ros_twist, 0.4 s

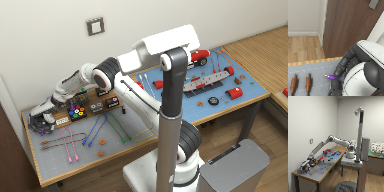R 673 381 -2, -28 24 -93, 67 74 -1, 0, tips 25 52 154, 26 78 157, 9 62 99, -14 58 88, -31 57 80. Base. Camera -407 447 1269, 58 -37 -73, -54 -84 -1

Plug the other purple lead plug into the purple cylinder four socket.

twist: {linear: {x: 0.000, y: -0.001, z: 0.036}, angular: {x: 0.02, y: -0.01, z: 0.00}}
gripper: {position: 0.000}
thumb: {thumb_x: 0.000, thumb_y: 0.000, thumb_z: 0.000}
index: {index_x: 0.000, index_y: 0.000, index_z: 0.000}
middle: {middle_x: 0.000, middle_y: 0.000, middle_z: 0.000}
ring: {ring_x: 0.000, ring_y: 0.000, ring_z: 0.000}
little: {little_x: 0.000, little_y: 0.000, little_z: 0.000}
cmd_vel: {linear: {x: 0.000, y: 0.000}, angular: {z: 0.000}}
